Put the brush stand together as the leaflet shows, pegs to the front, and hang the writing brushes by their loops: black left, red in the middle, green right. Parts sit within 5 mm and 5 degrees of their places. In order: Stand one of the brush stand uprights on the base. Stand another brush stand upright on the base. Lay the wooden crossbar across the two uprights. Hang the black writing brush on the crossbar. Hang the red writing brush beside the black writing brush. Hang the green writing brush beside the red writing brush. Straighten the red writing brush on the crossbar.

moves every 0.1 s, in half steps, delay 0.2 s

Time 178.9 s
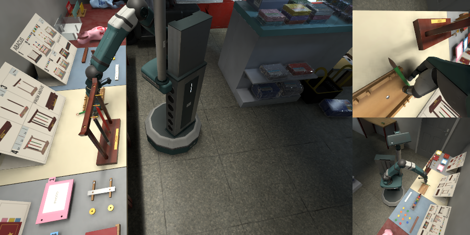C553 R389689400444579526526546415009t515530624i515563626m507544574e457584463

R499500498504496499500
R497500500506496498500
R498500501505496496500
R497500500505498496500
R499500498505498496500
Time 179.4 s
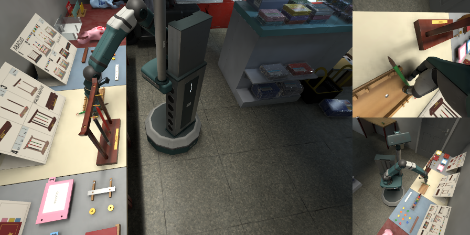C553 R389690400446579528530549418009t515530624i515563626m507544574e456586462

R500500500505496496500
R500500500506496498500
R500500500505496496500
R499500498505498496500
R497500500505498496500
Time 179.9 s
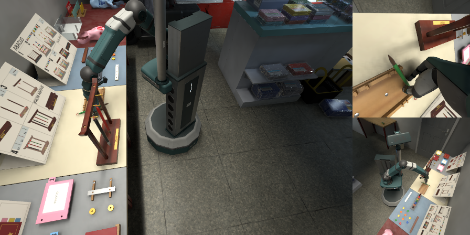C553 R388690400447580530534552421008t515530624i515563626m507544574e455587461

R497500500505496496500
R497500500504496499500
R499500498503496497500
hold
R500500500502500499500
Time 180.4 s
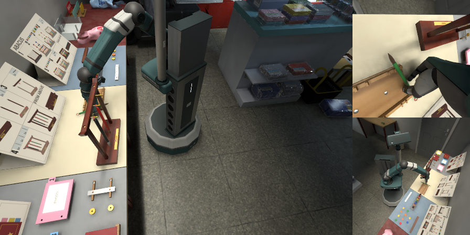C553 R388690400448580531537554424008t515530624i515563626m507544574e454589460

Ri500501500
hold
Rt499506500i500495500
Rt500505500
Rt500505500i501495500
Rt500505500i501494500
